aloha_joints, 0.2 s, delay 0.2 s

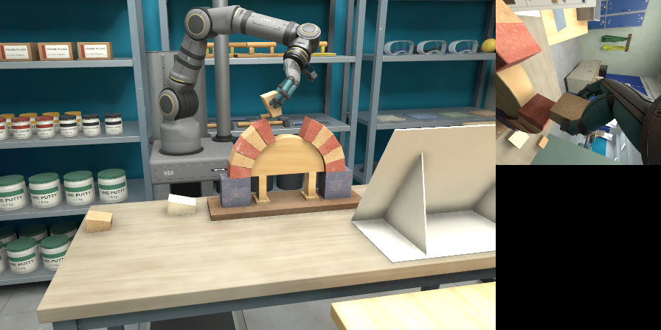R joints -43 18 16 87 -57 91 53, 399 231 287, -2 -67 -74, 100 -3 0, 44, tips 15 10 104, 18 66 105, 4 67 105. Torso joints 583. Base. Camera 1329 -2 423, -94 17 -30, 18 98 -1
[-0.751, 0.318, 0.276, 1.522, -0.991, 1.586, 0.926, 0.55, 0.015, 0.010, 0.104, 0.018, 0.066, 0.105, 0.004, 0.067, 0.105, 0.583, 0.000, 0.000, 0.000]

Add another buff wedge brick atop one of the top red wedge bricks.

[-0.812, 0.445, 0.283, 1.509, -1.037, 1.625, 1.015, 0.36, 0.015, 0.038, 0.098, 0.017, 0.048, 0.102, 0.004, 0.057, 0.103, 0.583, 0.000, 0.000, 0.000]
